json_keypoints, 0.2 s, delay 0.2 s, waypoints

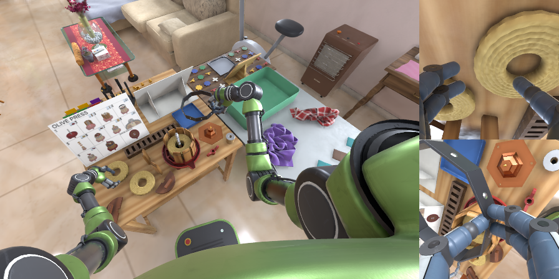R 639 -202 1102, 30 23 -93, -60 -71 -37, 0, tips 0 -7 145, 12 7 146, -12 7 146. L 551 406 814, 11 -29 -95, 97 26 3, 57, tips 0 36 145, 12 -41 147, -12 -35 146. Base. Camera 100 -18 1757, 49 -14 -86, -28 -96 0
{"right": {"points": [603.0, -230.2, 1213.5, 645.1, -195.2, 1106.2, 633.1, -209.4, 1098.7], "thumb": [0.0, -7.3, 145.0], "index": [11.5, 6.8, 145.8], "middle": [-11.5, 7.0, 145.9]}, "left": {"points": [538.2, 441.7, 928.0, 588.2, 416.2, 815.2, 513.8, 396.5, 812.9], "thumb": [0.0, 36.2, 145.4], "index": [11.5, -40.9, 147.3], "middle": [-11.5, -34.8, 146.4]}, "base": [0.0, 0.0, 0.000]}

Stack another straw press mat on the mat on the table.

{"right": {"points": [603.2, -230.7, 1215.5, 645.0, -195.9, 1108.1, 633.0, -210.1, 1100.7], "thumb": [0.0, 15.9, 131.1], "index": [11.5, -11.2, 135.9], "middle": [-11.5, -10.0, 137.3]}, "left": {"points": [544.0, 413.7, 973.4, 590.2, 382.3, 860.5, 514.5, 371.8, 858.3], "thumb": [0.0, 37.4, 145.2], "index": [11.5, -37.0, 146.4], "middle": [-11.5, -35.3, 146.4]}, "base": [0.0, -0.2, -0.001]}
